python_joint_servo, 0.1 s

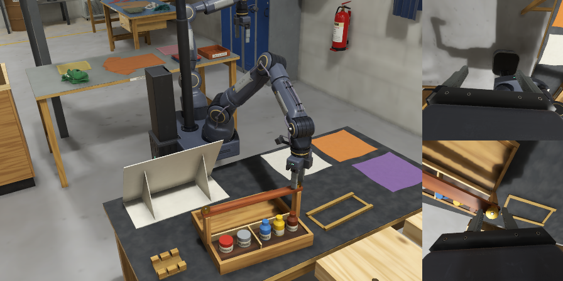R joints 46 29 -54 77 26 65 142, 130 -693 203, -1 0 -100, 88 48 -1, 42. L joints -8 8 3 73 -21 103 7, 408 272 482, 0 0 -100, 0 -100 0, 110. Torso joints 591. Base. Camera -620 -1711 1060, 33 81 -48, 92 -40 -4
right.servo_j([0.797, 0.509, -0.944, 1.350, 0.453, 1.137, 2.483])
right.gripper.move(0.042)
left.servo_j([-0.137, 0.133, 0.056, 1.275, -0.359, 1.790, 0.123])
left.gripper.move(0.110)
torso.move(0.591)
base.move(0.000, 0.000, 0.000)

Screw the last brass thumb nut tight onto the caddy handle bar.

right.servo_j([0.848, 0.478, -0.847, 1.350, 0.384, 1.117, 2.073])
base.move(0.000, 0.000, 0.001)
